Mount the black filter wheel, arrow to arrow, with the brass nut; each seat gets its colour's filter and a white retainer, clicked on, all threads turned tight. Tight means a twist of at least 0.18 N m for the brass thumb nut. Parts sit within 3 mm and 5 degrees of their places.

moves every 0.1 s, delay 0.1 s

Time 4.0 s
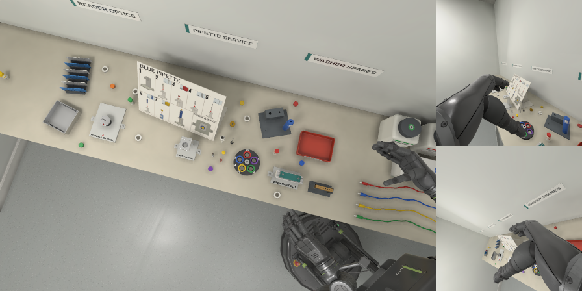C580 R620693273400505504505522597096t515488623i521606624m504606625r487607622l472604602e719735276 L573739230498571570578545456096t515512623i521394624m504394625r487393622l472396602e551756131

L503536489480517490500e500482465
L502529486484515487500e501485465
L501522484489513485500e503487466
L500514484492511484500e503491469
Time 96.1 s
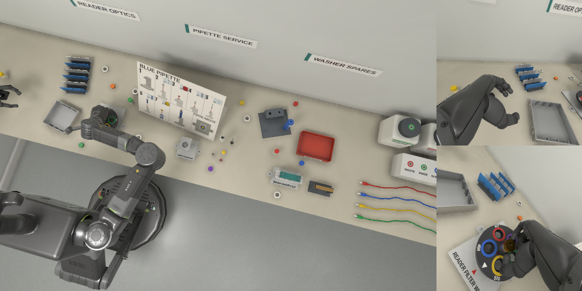C580 R361823343501600499474501597021t517522606i517572607m506544572r490540563l478540557e437760287 L265803361567574496493501400046t515484624i523423625m506423625r490460566l479461559e210756265

R499498500501455501500m500500501r500500502e509490495
R499498500501460502500l500500501
R500498500501462501500r500500501
R500498500501463501500l501500501
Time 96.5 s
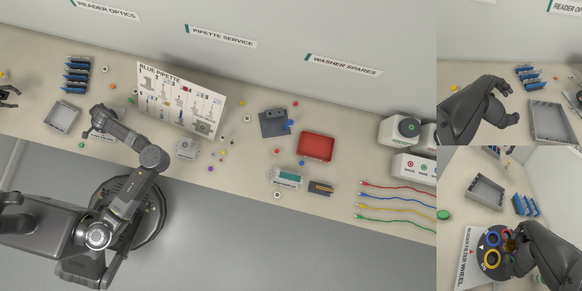C580 R360823343501600500424501565020t516522606i517571607m506544574r490540565l478540558e442757284 L264803362567574496493500400046t515484624i523423625m506423625r490460566l479461559e210756265

R499498499500463501500e490534503
R499499499500458500500e480544506
R500500499500452500500
R499500499500459501500
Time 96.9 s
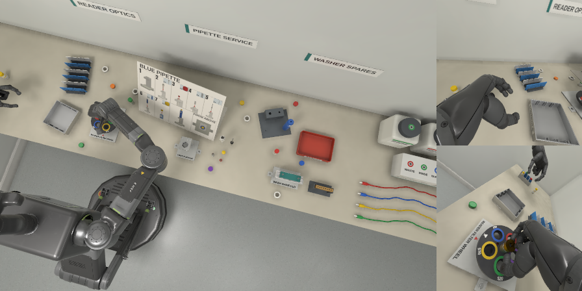C580 R360823343501600500400501509020t516523606i517571607m506544574r490540566l479540559e435771286 L265803361567574496493501400046t515484624i523423625m506423625r490460566l479461559e210756265

R499498499500477501500
hold
hold
hold
